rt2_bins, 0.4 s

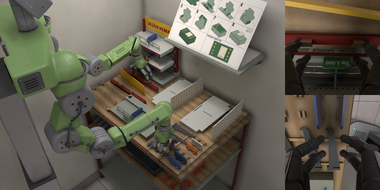R 435 -192 900, 0 0 -100, -97 -25 0, 30, tips 18 -23 147, 18 23 147, -18 24 147, -18 -23 147. L 645 372 910, 19 4 -98, -22 98 0, 121, tips 18 69 147, 18 -68 146, -18 -57 149, -18 56 149. Base. Camera -83 -1019 2062, 35 68 -64, 86 -50 -6

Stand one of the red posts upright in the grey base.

0 128 128 128 128 128 128 193 128 128 128 128 128 128 128 128 128 128 128 128 128 128 143 128 128 128 44 128 123 128 128 134 128 128 134 128 128 122 128 128 128 128
